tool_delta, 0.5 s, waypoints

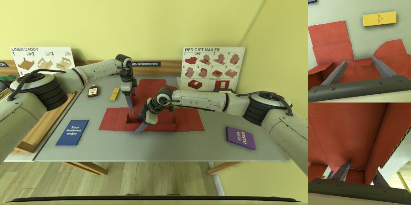R -87 509 295, -51 86 0, -1 0 -100, 70. L -142 485 458, -1 100 0, 1 0 100, 101. Base. Head 0 48. Camera 528, 0 74 67, 100 0 0

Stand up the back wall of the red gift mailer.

R508501513496501502501 L501475469501500500499 B500500500 E500500
